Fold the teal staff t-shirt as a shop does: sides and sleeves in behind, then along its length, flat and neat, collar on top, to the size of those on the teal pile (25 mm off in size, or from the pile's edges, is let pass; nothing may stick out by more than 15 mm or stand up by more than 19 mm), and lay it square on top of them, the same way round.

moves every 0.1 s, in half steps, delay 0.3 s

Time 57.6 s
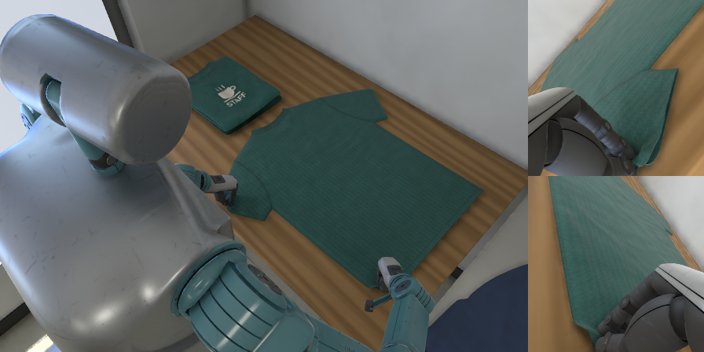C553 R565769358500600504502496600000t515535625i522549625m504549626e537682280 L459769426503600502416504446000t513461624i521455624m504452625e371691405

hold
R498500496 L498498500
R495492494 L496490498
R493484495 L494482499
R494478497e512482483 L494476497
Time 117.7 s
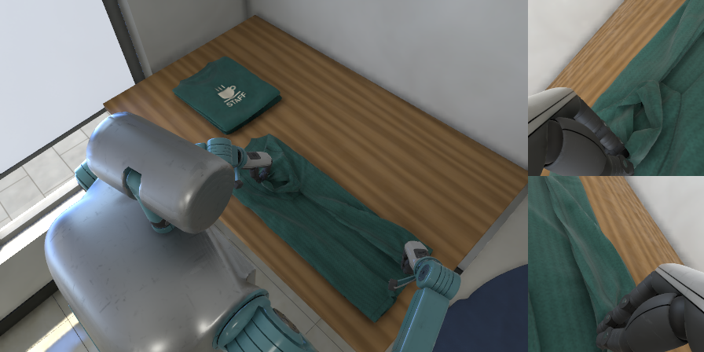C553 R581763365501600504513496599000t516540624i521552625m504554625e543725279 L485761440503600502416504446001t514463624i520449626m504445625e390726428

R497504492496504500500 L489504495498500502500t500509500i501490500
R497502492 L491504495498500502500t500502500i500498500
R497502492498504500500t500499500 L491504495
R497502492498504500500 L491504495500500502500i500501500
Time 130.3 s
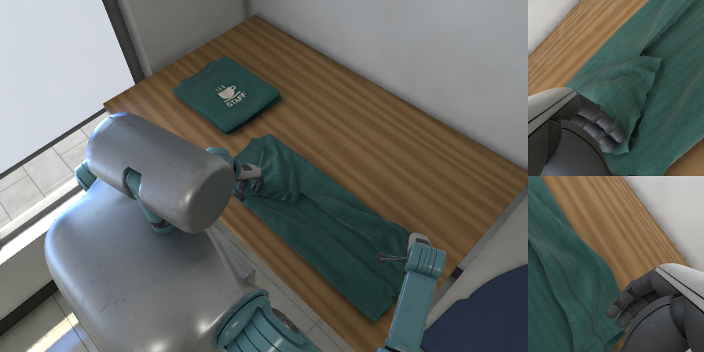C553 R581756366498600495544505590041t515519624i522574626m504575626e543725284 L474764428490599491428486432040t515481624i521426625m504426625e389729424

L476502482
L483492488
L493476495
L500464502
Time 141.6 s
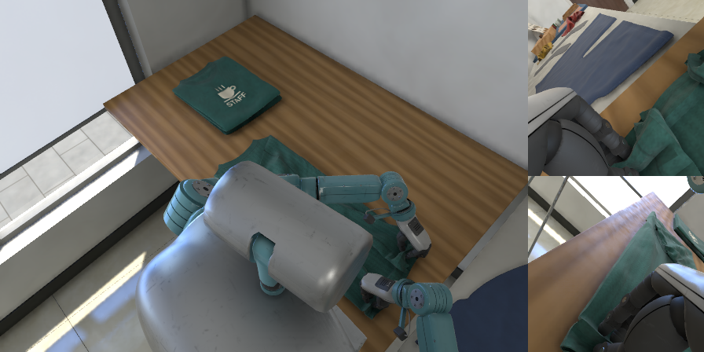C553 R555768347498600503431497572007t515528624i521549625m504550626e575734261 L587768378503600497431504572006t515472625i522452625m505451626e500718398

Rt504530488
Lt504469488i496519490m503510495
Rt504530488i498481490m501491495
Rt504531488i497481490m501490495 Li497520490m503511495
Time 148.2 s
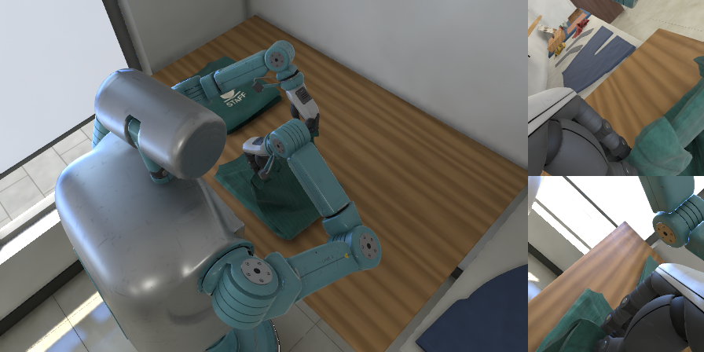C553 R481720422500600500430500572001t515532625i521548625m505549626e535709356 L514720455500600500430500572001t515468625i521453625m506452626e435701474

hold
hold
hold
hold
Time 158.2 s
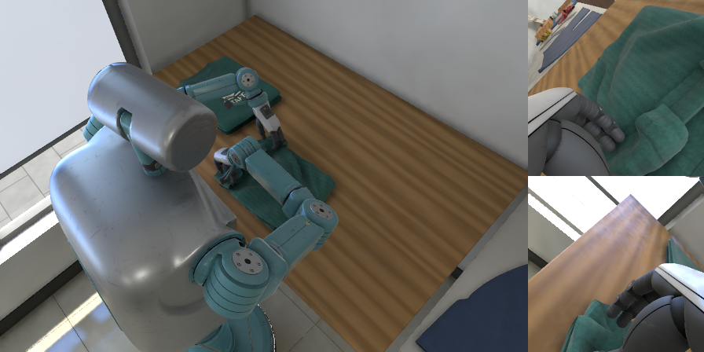C553 R457763447500600500437500578040t515519624i521574625m504574625e517712372 L490762480500600500431500572040t515481624i521425625m504426625e410714475

R485502515500506500500 L485502515
R486500517500508500500 L485502515
R486502517500506500500 L485502515
R483502516500506500500 L485500515
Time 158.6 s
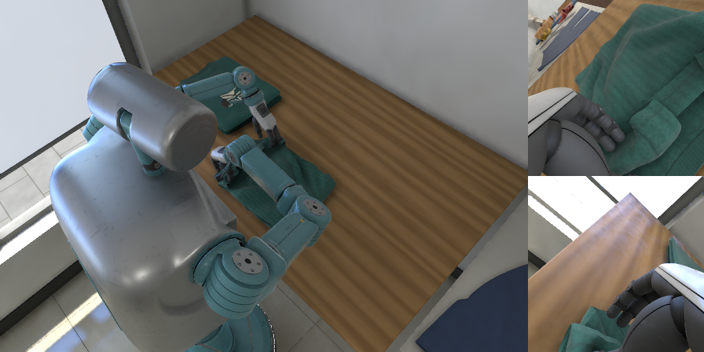C553 R454764450500600500439500579040t515519624i521574625m504574625e513712374 L487763483500600500431500572040t515481624i521425625m504426625e408714475

R483502516502508500500 L485500515
R485500515502508500500 L485500515
R485500515500506500500 L485502515
R485500515500506500500 L485502515
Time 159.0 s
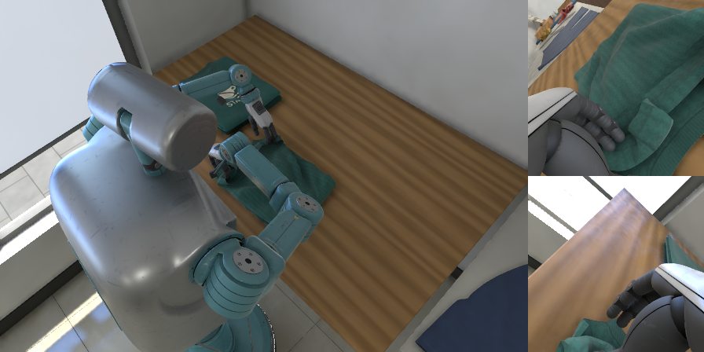C553 R451764453500600500444500583040t515519624i521574625m504574625e509713376 L484763487500600500431500572040t515481624i521425625m504426625e407713476

R485502515500508500500 L485502515
R483500516500508500500 L485500515
R483500516500506500500 L485500515
R483502516500506500500 L485502515
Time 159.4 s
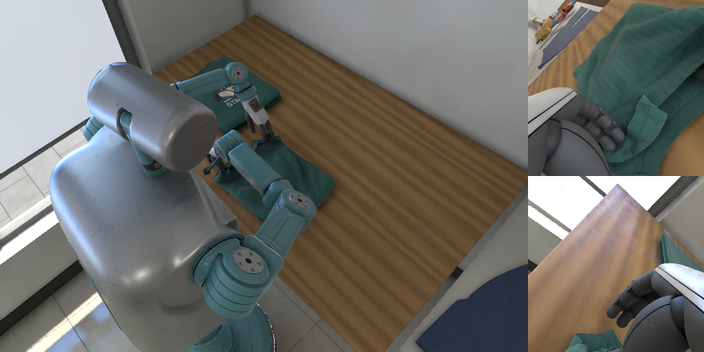C553 R448764457500600500448500585040t515519624i521574625m504574625e504712378 L481763490500600500431500572040t515481624i521425625m504426625e405712476

R487500515502508500500 L487500513
R495484509502508500500 L493484509
R500466500500508500500 L498468502
R505458493500508500500 L500460500
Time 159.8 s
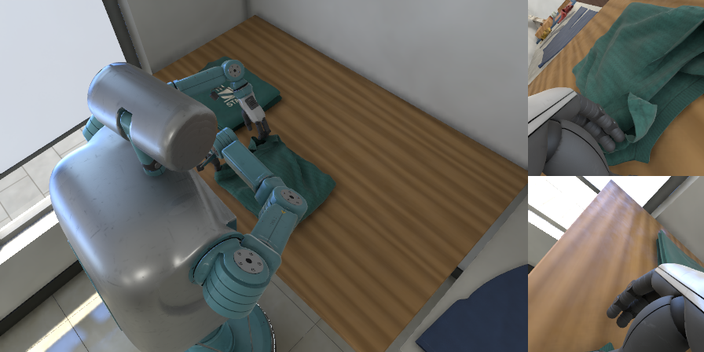C553 R445764460500600500452500588040t515519624i521574625m504574625e500712380 L478763493500600500431500572040t515481624i521425625m504426625e404712477

R505458493500508500500 L502460498
R508456495500508500500e518482504 L502460500
R506460495500508500500e521474508 L502462500
R504476496e515480507 L500476500
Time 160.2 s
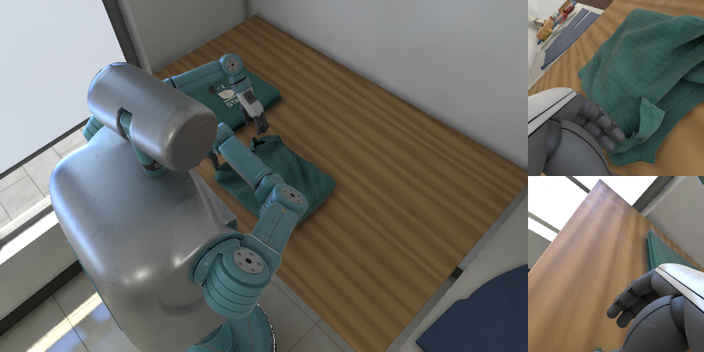C553 R445756459500600500457500590040t515519624i521574625m504574625e502710381 L478755493500600500431500572040t515481624i521425625m504426625e403709478

hold
hold
R500500500 L500500500
hold
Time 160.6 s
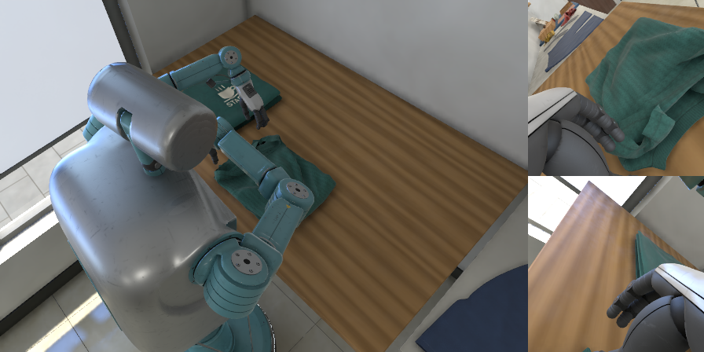C553 R446751458500600500460500592040t515519624i521574625m504574625e505707382 L478751493500600500431500572040t515481624i521425625m504426625e402708479

hold
R511502489502498502500 L501502474502500502500
R522504478506498503500 L505504445505500506500
R529506469506498503500 L507504431507500505500
R527506469506498503500 L507504431507500505500
R527506471506498503500 L506504433505500506500
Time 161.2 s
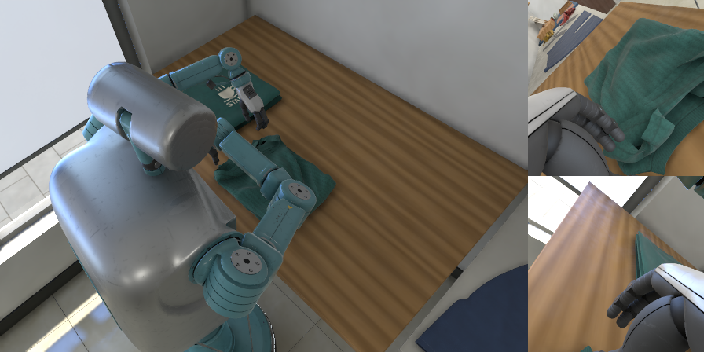C553 R448752456499600502459498591040t515519624i521574625m504574625e508708380 L479752488498600502431498572040t515481624i521425625m504426625e401708479

R527506471506498503500 L504504433505500506500e496504496
R527506471506498503500 L506504433504500504500
R527506471506498503500 L506504435505500506500
R528508473506498503500 L506506433505500506500
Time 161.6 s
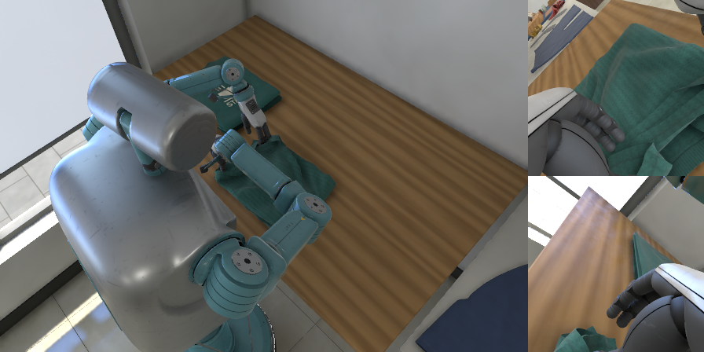C553 R454753450497600507458492590040t515519624i521574625m504574625e516712372 L480752474494600506431492572040t515481624i521425625m504426625e399710477

R526508475506498503500 L506506437505500506500
R515516485 L502516460
R504526496502500500500 L499526488
R498534502 L498534502
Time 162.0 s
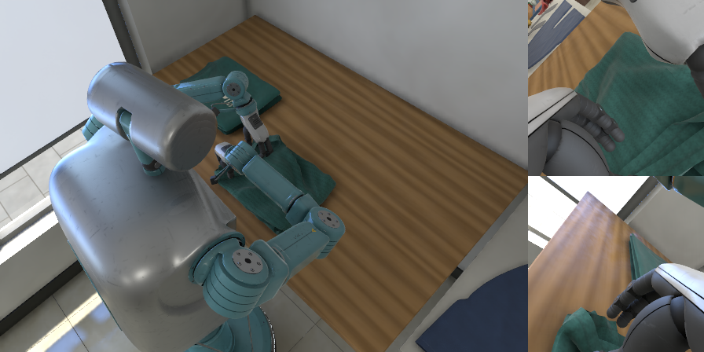C553 R459754445494599512457487589040t515519624i521574625m504574625e522715364 L481753460491599510431486572040t515481624i521425625m504426625e401713476

R496534502 L498534504
R498532502 L498534502
R496530504 L496532504
R491520509e491502509 L491522509
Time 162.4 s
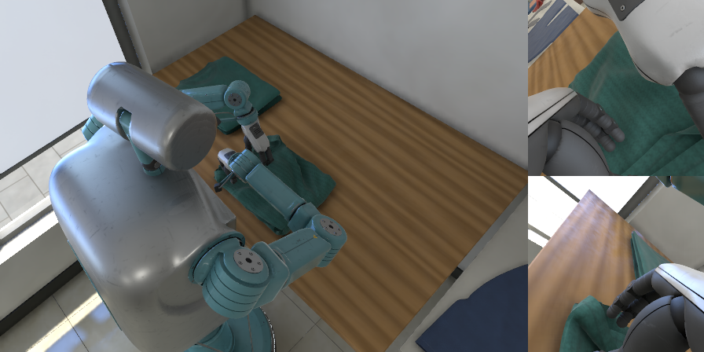C553 R460760444494599513457486589040t515519624i521574625m504574625e522717362 L481759459490599510432486571040t515481624i521425625m504426625e401715474

R487508513 L485510515
R485502515 L484502518
R485502515 L482502518
R483502516 L482504520
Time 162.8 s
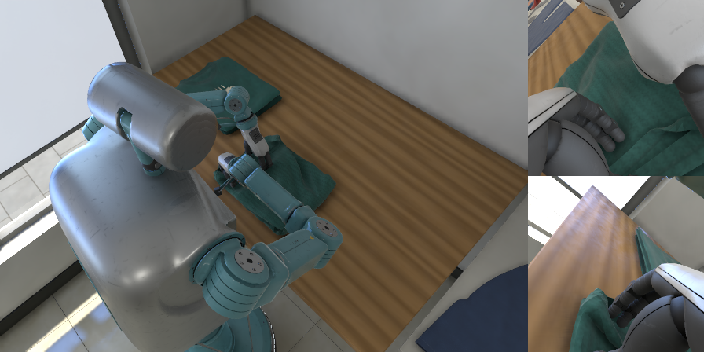C553 R458764446494599513457486589040t515519624i521574625m504574625e519718364 L479764461490599510432486572040t515481624i521425625m504426625e399716474

R485502515 L482504520
R485502515 L482504518
R485502515 L482502518
R483500516 L484502520
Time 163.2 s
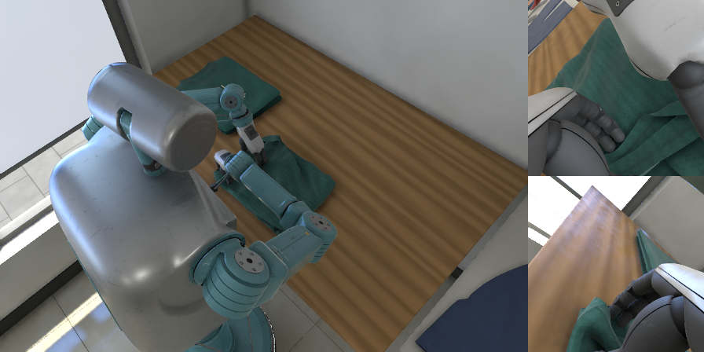C553 R455765449494599513457486589040t515519624i521574625m504574625e516718367 L475765464490599510432486572040t515481624i521425625m504426625e395714475

R485502515 L482502520
R484502518 L482502520
R484502518 L482502518
R482500518 L482502520
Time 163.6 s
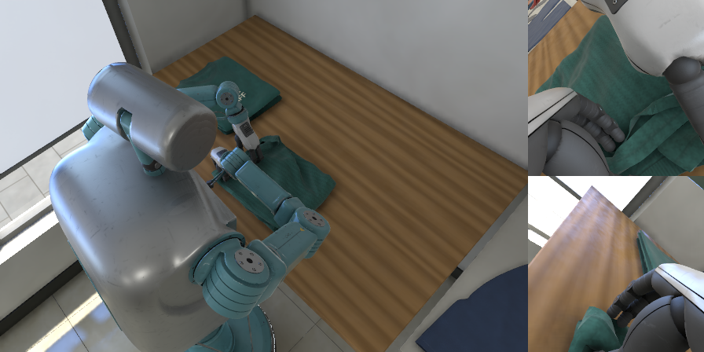C553 R452765452494599513457486589040t515519624i521574625m504574625e512718370 L472765468490599510431486572040t515481624i521425625m504426625e392712475

R484500518 L482502520
R484500518 L480500520
R484502518 L480502520
R484502518 L482502520
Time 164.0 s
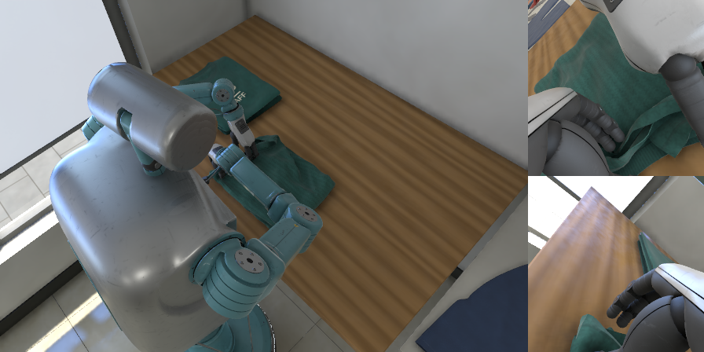C553 R448765457494599512457486589040t515519624i521574625m504574625e508717373 L467765473490599510432486572040t515481624i521425625m504426625e389711476

R483502516 L482502520
R483502516 L480500520
R483498516 L482498520
R489484511 L487482513
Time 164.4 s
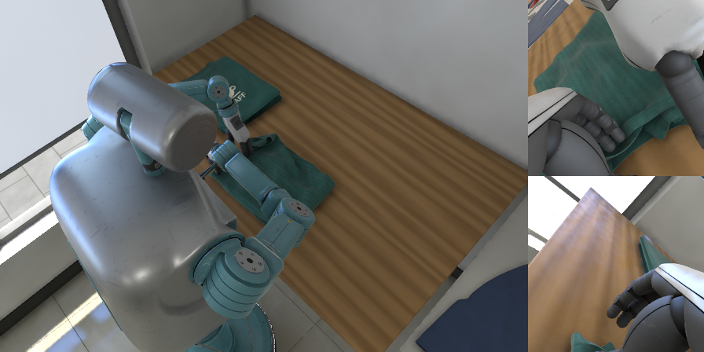C553 R445766460494599512457486589040t515519624i521574625m504574625e504716376 L464766476490599510431486571040t515481624i521425625m504426625e386709476

R496466504 L493464507
R500456500 L496452504
R502458500 L501450506
R506466495e518484504 L515460515
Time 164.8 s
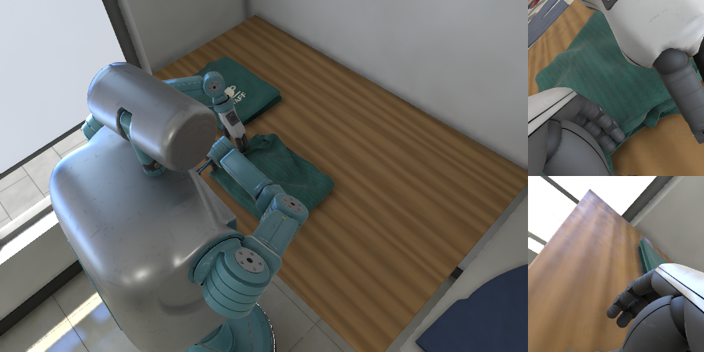C553 R443762462494599513457486589040t515519624i521574625m504574625e501715378 L461762479490599510432486572040t515481624i521425625m504426625e383706477

R511474489 L530474523
R517480484 L539480528
R515480485 L539480530
R515480487 L539480530
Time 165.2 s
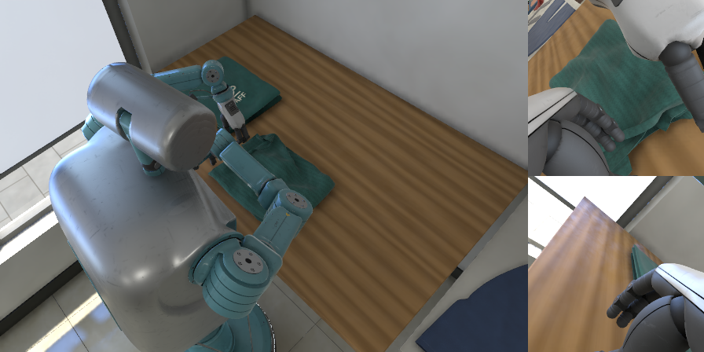C553 R444754460494599513457486589040t515519624i521574625m504574625e505712378 L465754483490599510432486572040t515481624i521425625m504426625e386704479

R513482487 L537482529
R509488491 L524488518
L509496507
L500500502
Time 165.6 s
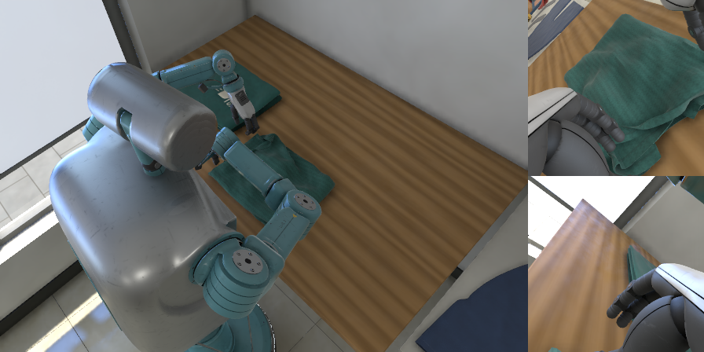C553 R447751458494599513457486589040t515519624i521574625m504574625e509712377 L472750488490599510432486572040t515481624i521425625m504426625e396705480

hold
hold
R504500498 L515506489
R505500493500498500500 L530512477
R511500489 L539516470
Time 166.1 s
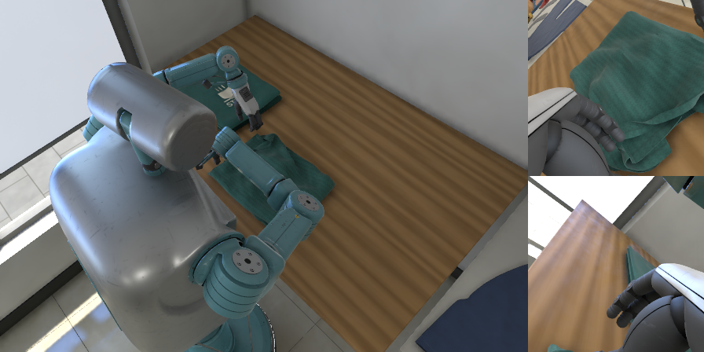C553 R447750457494599513457486589040t515519624i521574625m504574625e510711376 L473749489490599510432486572040t515481624i521425625m504426625e398705480

R511500487500498500500 L539516472
R511500487500498500500 L537516470
R513500487 L537514470
R515500485500498500500 L539514472
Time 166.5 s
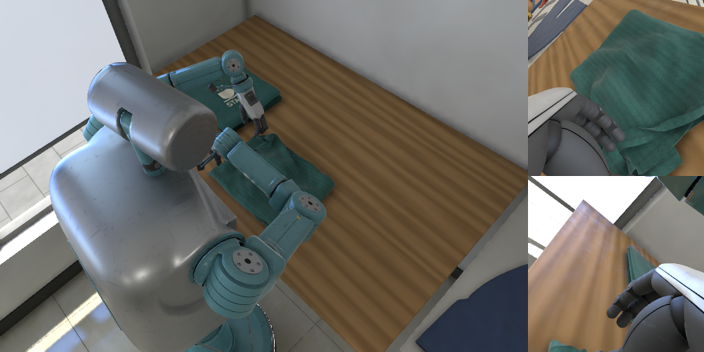C553 R449750456494599513456486589040t515519624i521574625m504574625e512712375 L479752485490599510432486572040t515481624i521425625m504426625e403708479

R515500485500496500500 L536516474
R514500483 L521520484
R514500483500496500500 L506522495
R516500482 L496526502
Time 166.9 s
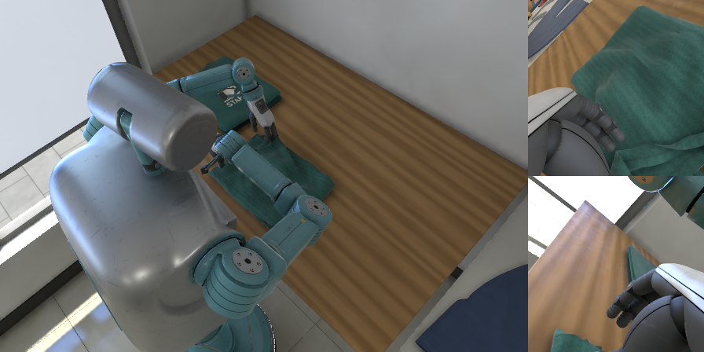C553 R452750452494599513454486588040t515519624i521574625m504574625e516712372 L488755478490599510432486572040t515481624i521425625m504426625e410711477

R518500482498496500500 L496526504
R518500480498496500500 L496526504
R518500478500496500500 L496524504
R518500478500496500500 L491516509
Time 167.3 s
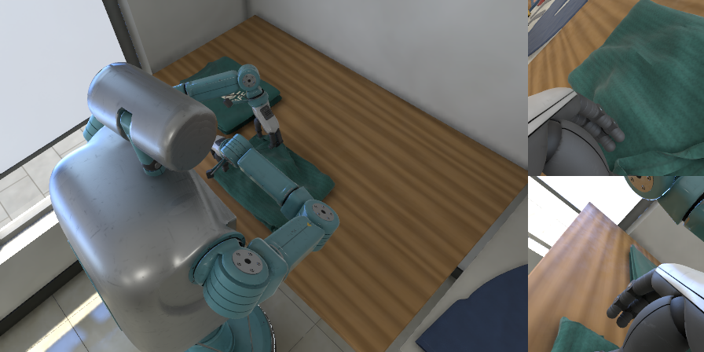C553 R455750449493599512452486587040t515519624i521574625m504574625e520712369 L488760478490599510432486572040t515481624i521425625m504426625e410712476

R520500478500496500500 L485506515
R520500480500496500500 L484502520
R520502478500496500500 L484502520
R522500478500496500500 L484502520
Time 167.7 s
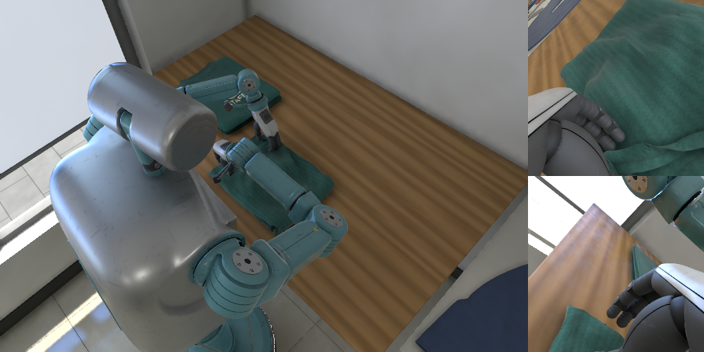C553 R459750444493599512450486585040t515519624i521574625m504574625e524712365 L486764480490599510432486572040t515481624i521425625m504426625e409713476

R522500478 L482502520
R520500478498496500500e524490482 L482502520
R520500478498496500500e524488480 L484502520
R520500478500496500500 L484500520
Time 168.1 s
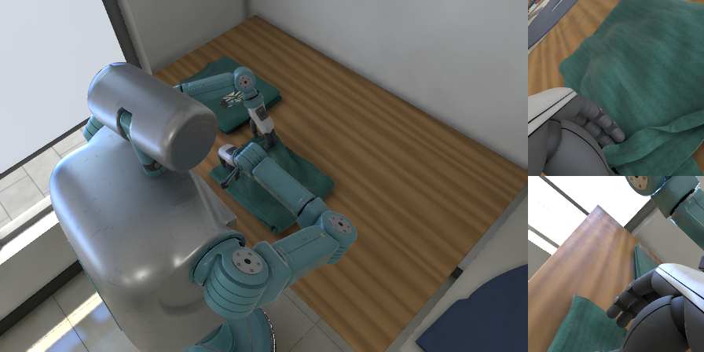C553 R463750440493599512448486584040t515519624i521574625m504574625e529712360 L483764484490599510432486572040t515481624i521425625m504426625e407712476

R520500478500496500500 L484500518
R520502476500496500500 L484502518
R520500478500496500500 L484502520
R520500478500496500500 L484500520
